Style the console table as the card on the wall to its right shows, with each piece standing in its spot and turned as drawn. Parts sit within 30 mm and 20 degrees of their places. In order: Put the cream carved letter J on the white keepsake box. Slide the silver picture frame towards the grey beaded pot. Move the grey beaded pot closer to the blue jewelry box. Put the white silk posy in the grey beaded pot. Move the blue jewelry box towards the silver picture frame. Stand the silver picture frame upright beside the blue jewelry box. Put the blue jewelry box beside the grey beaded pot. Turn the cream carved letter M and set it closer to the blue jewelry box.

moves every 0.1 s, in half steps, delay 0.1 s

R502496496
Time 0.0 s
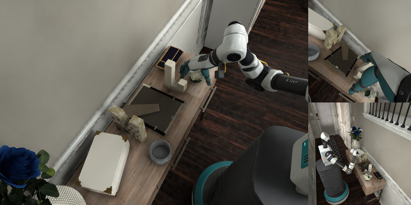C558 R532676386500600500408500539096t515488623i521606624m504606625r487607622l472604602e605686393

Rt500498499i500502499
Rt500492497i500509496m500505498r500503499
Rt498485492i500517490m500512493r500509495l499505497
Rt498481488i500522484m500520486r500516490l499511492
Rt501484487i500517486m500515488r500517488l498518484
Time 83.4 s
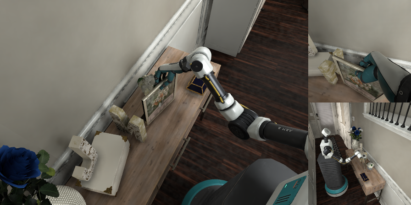C558 R494690390463583458417491555002t516540623i518558626m505556625r488554621l473551609e576688340

R498492490487496479500
R499494487484496480500
R500496485484496480500
R501498483485496479500
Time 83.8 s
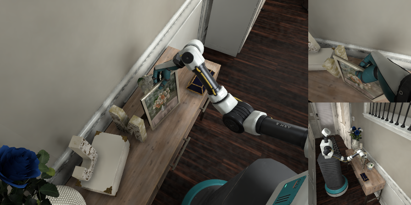C558 R493690389477582448416510553002t516539623i517558626m505556625r488553620l473551609e569680343

R500500478485494479500
R503502471484494480500
R508502466484496482500
R512496470482498486500
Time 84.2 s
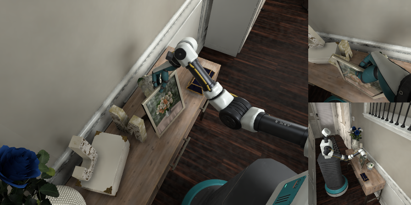C558 R494691384491578438416528547002t515539623i517557626m505556625r488554621l473551609e565675344

R516484483484500491500
R517472501487502501500
R511470509491502505500
R507480505
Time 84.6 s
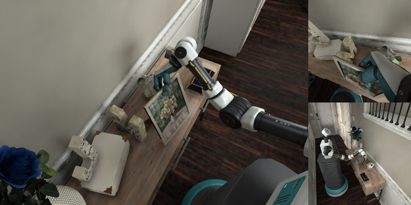C558 R497689381495570429418538543002t515539623i517557626m505556625r488554621l473551609e566675345

R501490498
R500494496498500499500
hold
hold
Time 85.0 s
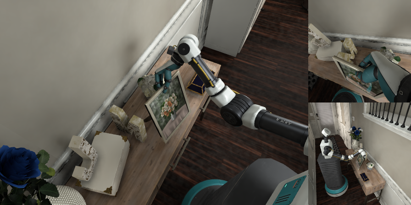C558 R498687381494569428417537543003t515539623i517557626m505556625r488554621l473551609e567674346

Rt506535481m500489495l500499500
hold
R502492496
hold
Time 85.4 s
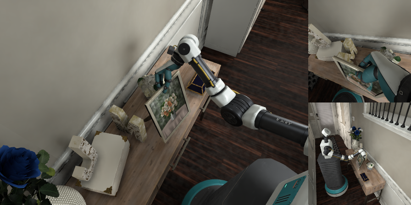C558 R498688382493569428417537543003t515539623i517557626m504556625r488554621l473551609e567674346

hold
hold
R496476500499504497500
R491456505499510497500
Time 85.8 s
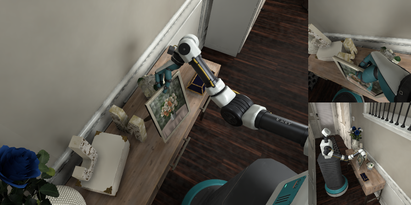C558 R498687381493569428417537543003t515539623i517557626m504556625r488554621l473551609e567674346

R487426516501516498500
R488406528501522498500
R493390538503526499500
R501388544503526499500
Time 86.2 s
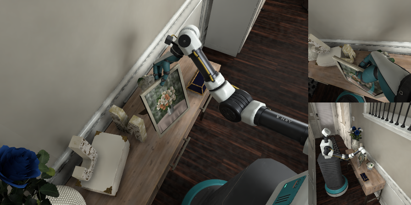C558 R495677384488569429422537550003t515539623i517557626m504556625r488554621l473551609e564667349

R509392545501524498500
R516404546501522498500
R514430534501516498500
R510450522501512498500
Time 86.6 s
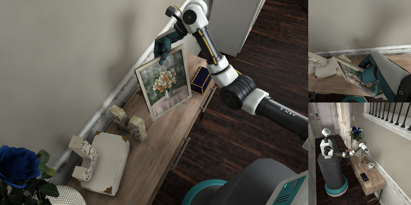C558 R496653396474571434434537566003t515539623i517557626m504556625r488554621l473551609e563653354

R507472509
hold
hold
hold
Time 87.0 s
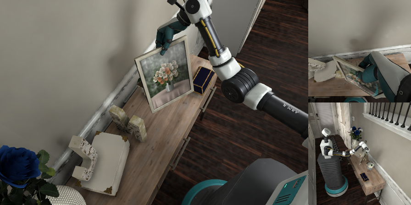C558 R497647400471571436438536569003t515539623i517557626m504556625r488554621l473551609e563648356

hold
R502492494498500499500
R500492494
hold
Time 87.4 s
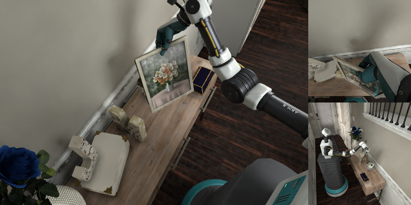C558 R497647400471571436438536569003t515539623i517557626m504556625r488554621l473551609e564648356

Rt507536480i503478491l499500500
hold
hold
hold
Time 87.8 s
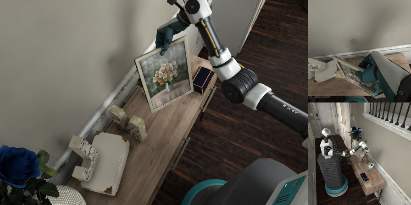C558 R497647399471571436438537569003t515539623i517557626m504556625r488554621l472551609e563648356

hold
hold
B501498500
B501497501
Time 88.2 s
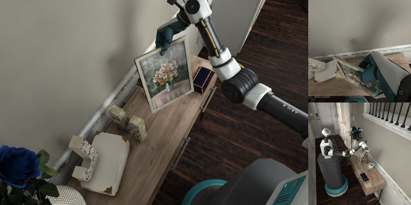C558 R497647399471571436438536569003t516539623i517557626m504556625r488554621l472551609e563648356

Rl501500499 B501496502
B502494502
B502493502
B502493503
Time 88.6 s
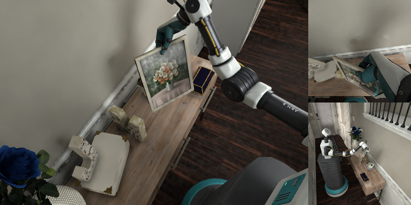C558 R497647401471571436437536569003t516539623i517557626m504556625r488554621l473551609e564648358

B503492503
B503492503
B503491503
B504490503
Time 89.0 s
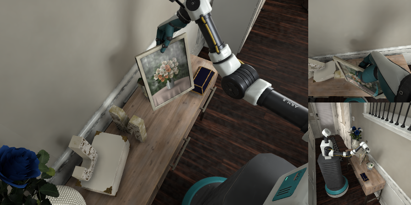C558 R498647403471571436437537568003t516539623i517557626m504556625r488554621l473551609e565648361

B504490504
B503491504
B503491503
B503490503
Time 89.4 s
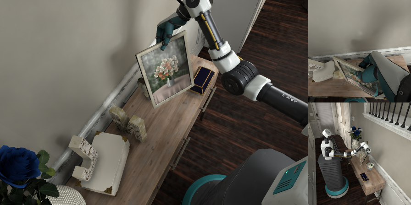C558 R498647406472571435436537568003t516539623i517557626m504556625r488554621l473551609e565648365

B503491503
B503492503
B503492503
B503493503
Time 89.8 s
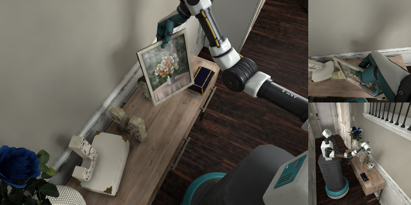C558 R498647409473571435435537567003t516539623i517557626m504556625r488554621l473551609e566648368

B502494502
B501495502
B501496502
B501497501
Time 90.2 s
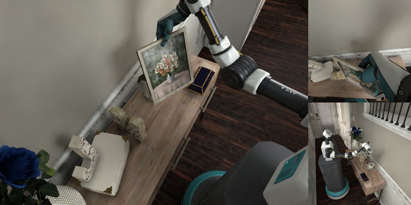C558 R498647412473571435435537566003t516539623i517557626m504556625r488554621l473551609e566648371

B501498500
hold
B500499501
B501498501
